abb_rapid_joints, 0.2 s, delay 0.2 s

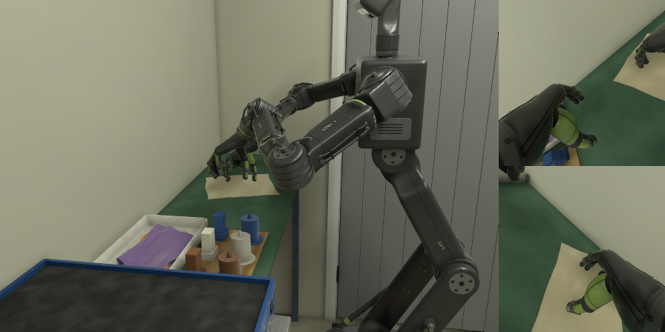R joints 70 38 -93 112 33 -73 80, 482 -99 53, 0 0 -100, 100 7 0, 77, tips 15 0 125, 24 92 125, 6 92 125, -10 40 66, -21 39 59. L joints 55 38 -61 120 35 -90 61, 471 110 130, 0 -1 -100, -100 10 0, 76, tips 15 -1 124, 24 -92 125, 6 -92 125, -10 -40 66, -21 -39 60. Torso joints 479. Base. Camera 177 1385 532, 17 -94 -28, -98 -17 -2
T_ROB_R: MoveAbsJ [70.4,37.8,-93.0,111.7,33.2,-72.5,79.8], vmax, fine, tool0;
T_ROB_R: g_MoveTo 76.7;
T_ROB_R: Set_thumb [15.3,0.2,124.8];
T_ROB_R: Set_index [23.8,92.1,125.2];
T_ROB_R: Set_middle [6.3,91.7,125.2];
T_ROB_R: Set_ring [-9.8,40.2,66.0];
T_ROB_R: Set_little [-21.4,39.2,59.1];
T_ROB_L: MoveAbsJ [55.3,37.6,-61.4,119.7,35.3,-90.2,61.2], vmax, fine, tool0;
T_ROB_L: g_MoveTo 75.7;
T_ROB_L: Set_thumb [14.8,-1.3,124.2];
T_ROB_L: Set_index [23.6,-92.3,124.9];
T_ROB_L: Set_middle [6.1,-91.8,124.9];
T_ROB_L: Set_ring [-9.8,-40.3,66.2];
T_ROB_L: Set_little [-21.1,-38.7,60.1];
Set_torso [478.9];
Set_base [0.0,0.0,0.0];

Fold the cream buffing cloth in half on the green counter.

T_ROB_R: MoveAbsJ [72.1,48.4,-92.9,110.9,39.2,-59.8,65.4], vmax, fine, tool0;
T_ROB_R: g_MoveTo 75.9;
T_ROB_R: Set_thumb [15.3,1.6,124.3];
T_ROB_R: Set_index [23.8,92.4,125.4];
T_ROB_R: Set_middle [6.3,92.0,125.2];
T_ROB_R: Set_ring [-9.8,40.6,65.8];
T_ROB_R: Set_little [-21.0,39.2,59.6];
T_ROB_L: MoveAbsJ [55.6,25.4,-65.7,114.4,27.7,-96.6,68.5], vmax, fine, tool0;
T_ROB_L: g_MoveTo 76.1;
T_ROB_L: Set_thumb [14.8,-1.8,124.1];
T_ROB_L: Set_index [23.6,-92.0,124.9];
T_ROB_L: Set_middle [6.0,-91.9,124.9];
T_ROB_L: Set_ring [-9.9,-40.7,65.9];
T_ROB_L: Set_little [-20.8,-38.6,60.1];
Set_base [0.0,0.1,0.0];
